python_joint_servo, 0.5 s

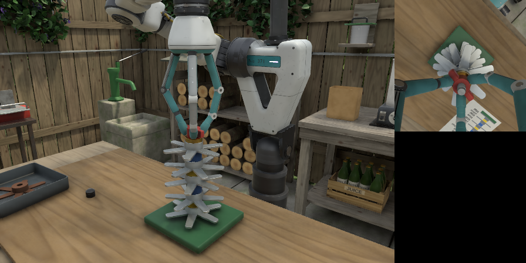R joints 119 8 -88 97 114 -93 -17, 502 123 212, 0 0 -100, -29 96 0, 19, tips 0 -15 199, 16 9 199, -11 8 198. Torso joints 291. Base. Camera 873 512 376, -67 -68 -29, -71 70 -1
arm.servo_j([2.078, 0.148, -1.539, 1.691, 1.994, -1.616, -0.305])
arm.gripper.move(0.019)
arm.move_thumb(0.000, -0.015, 0.199)
arm.move_index(0.016, 0.009, 0.199)
arm.move_middle(-0.011, 0.008, 0.198)
torso.move(0.291)
base.move(0.000, 0.000, 0.000)

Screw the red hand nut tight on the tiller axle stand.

arm.servo_j([2.164, 0.141, -1.637, 1.691, 2.068, -1.529, 0.508])
arm.gripper.move(0.037)
arm.move_thumb(0.000, 0.017, 0.185)
arm.move_index(-0.025, -0.015, 0.177)
arm.move_middle(0.024, -0.015, 0.178)
torso.move(0.292)
